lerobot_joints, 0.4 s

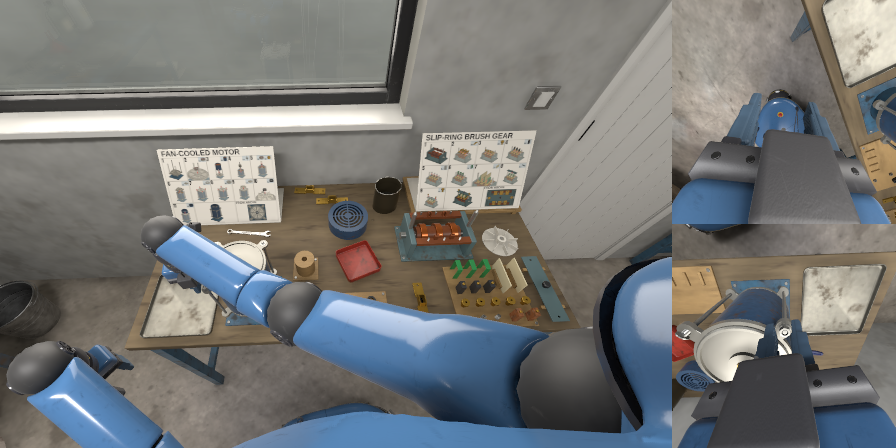R joints -47 50 45 0 -95 -131, 498 240 259, -1 0 -100, 2 100 0, 20. L joints 42 -6 122 0 -107 0, 333 442 224, 13 12 -98, 67 -75 0, 58. Torso joints 835. Base. Head -13 53. Camera 103 -16 953, 59 -13 -80, -22 -98 0
{"right_j1.pos": -47.3, "right_j2.pos": 49.5, "right_j3.pos": 45.4, "right_j4.pos": 0.3, "right_j5.pos": -95.1, "right_j6.pos": -131.2, "right_grip.pos": 22, "left_j1.pos": 41.8, "left_j2.pos": -5.8, "left_j3.pos": 122.4, "left_j4.pos": -0.2, "left_j5.pos": -106.7, "left_j6.pos": -0.2, "left_grip.pos": 61, "t1.pos": 835.0, "forward.pos": 0.0, "left.pos": 0.0, "turn_left.pos": 0.0, "pan.pos": -12.6, "tilt.pos": 52.8}

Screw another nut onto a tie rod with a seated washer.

{"right_j1.pos": -47.3, "right_j2.pos": 49.5, "right_j3.pos": 45.4, "right_j4.pos": 0.4, "right_j5.pos": -94.9, "right_j6.pos": -131.5, "right_grip.pos": 0, "left_j1.pos": 41.8, "left_j2.pos": -5.8, "left_j3.pos": 122.4, "left_j4.pos": -0.2, "left_j5.pos": -106.7, "left_j6.pos": -0.2, "left_grip.pos": 61, "t1.pos": 835.0, "forward.pos": 0.0, "left.pos": -0.1, "turn_left.pos": 0.0, "pan.pos": -12.5, "tilt.pos": 52.7}
